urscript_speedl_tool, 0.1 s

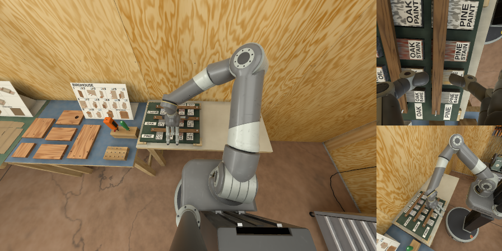R -99 791 437, -1 100 0, -4 0 -100, 36, tips 0 -31 158, 30 123 158, 0 28 160, -30 125 157. Base. Camera 879, 0 87 50, 100 0 0

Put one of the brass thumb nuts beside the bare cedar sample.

speedl(in_tool([0.002, -0.004, -0.029, 0.00, 0.00, 0.00]), a=5)
rq_move(194)
set_thumb([0.000, 0.000, 0.000])
set_index([0.000, 0.000, 0.000])
set_middle([0.000, 0.000, 0.000])
set_ring([0.000, 0.000, 0.000])
set_base([0.000, 0.000, 0.00])
